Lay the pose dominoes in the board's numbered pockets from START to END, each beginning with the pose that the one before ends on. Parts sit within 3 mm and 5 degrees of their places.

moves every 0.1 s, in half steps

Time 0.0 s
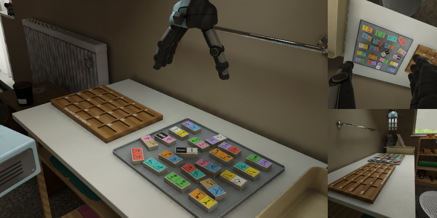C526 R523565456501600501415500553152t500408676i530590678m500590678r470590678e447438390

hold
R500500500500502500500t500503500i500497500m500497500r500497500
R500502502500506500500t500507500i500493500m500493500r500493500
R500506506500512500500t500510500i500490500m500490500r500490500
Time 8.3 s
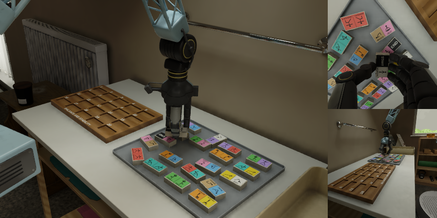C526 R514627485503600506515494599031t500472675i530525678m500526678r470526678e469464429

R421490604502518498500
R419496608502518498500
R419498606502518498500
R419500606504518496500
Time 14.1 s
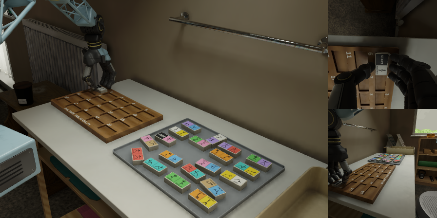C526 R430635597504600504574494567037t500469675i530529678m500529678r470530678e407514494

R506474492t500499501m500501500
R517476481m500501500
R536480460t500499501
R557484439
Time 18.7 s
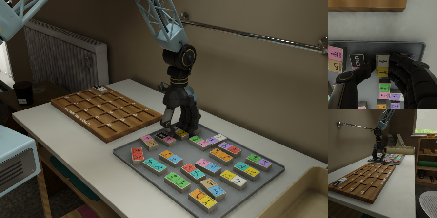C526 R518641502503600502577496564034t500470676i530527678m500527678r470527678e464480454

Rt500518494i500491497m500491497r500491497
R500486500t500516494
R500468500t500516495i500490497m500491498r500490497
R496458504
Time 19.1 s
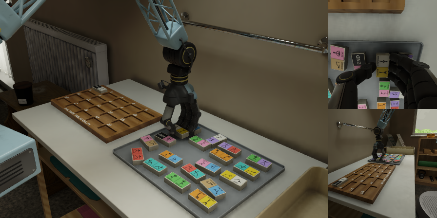C526 R518638502503600502577496564031t500473675i530526678m500527678r470527678e463478453

R490458509m500491498
R472464531500500498500
R451470554
R428480575500498496500e434494539
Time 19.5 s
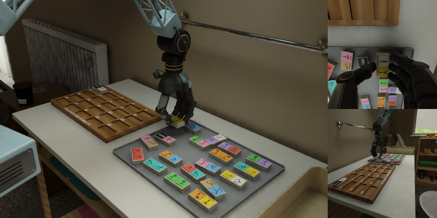C526 R513630508504600502577495564031t500472675i530526678m500526678r470527678e456473454

R418486588500498494500
R411492592502498494500
R409498594502498494500
R411500594500498494500
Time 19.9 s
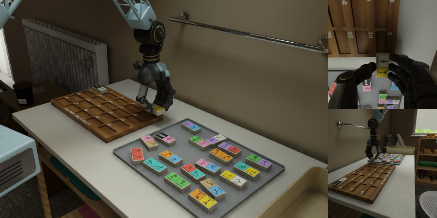C526 R494628528508600504576491565031t500472675i530526678m500526678r470527678e440474464

R411500596500498494500
R411500594502498494500
R411500592502498494500
R409502594502498494500
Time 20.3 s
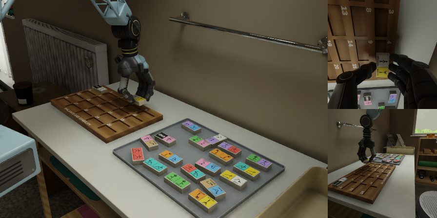C526 R475628548512599504574488566031t500472675i530526678m500526678r470527678e425479473

R409504594502498494500
R413506594502498494500
R413508592502498494500
R420510584502498496500
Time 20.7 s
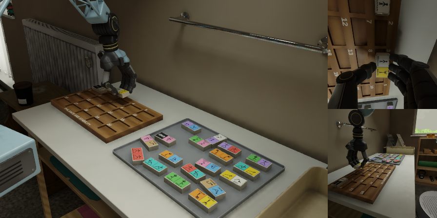C526 R456629569516599505573484567031t500472675i530526678m500526678r470527678e410488482

R432510571502498496500
R454506550
R470506531502498498500
R487504515
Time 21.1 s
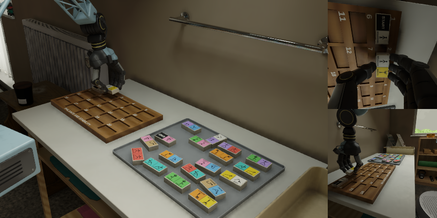C526 R445631581518598506572482567031t500472675i530526678m500526678r470527678e403496486

R496502506502500500500
hold
hold
hold
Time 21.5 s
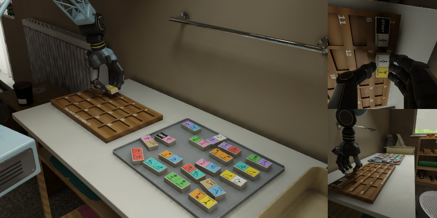C526 R444631581518598507572482567031t500472675i530526678m500526678r470527678e403497487

R500502500
R498508500
R498510500
R500512498502500500500
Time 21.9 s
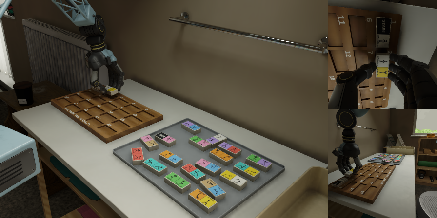C526 R444633582518598507572482567031t500472675i530526678m500526678r470527678e403497487

R500510498
R500510500
R500510502
R498508500
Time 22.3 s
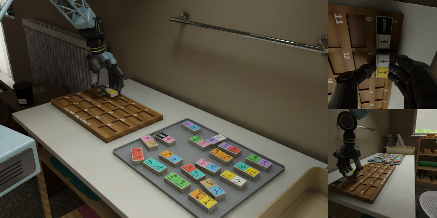C526 R444636582518598507572481567031t500472675i530526678m500526678r470527678e403499488

R494504500t500515496i500491498r500491498
R494502502498500506500
R500502502495500514500
R506504502495500520500
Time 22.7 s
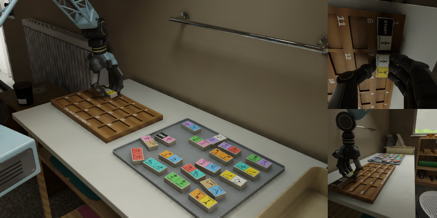C526 R443636582512599505573487567031t500472676i530526678m500526678r470526678e406500488

R508506502497500520500t500513496i500492498m500492498r500492498
R506504500497500514500t500512496i500493498m500493498r500493498
Rm500494498
Rt500511496
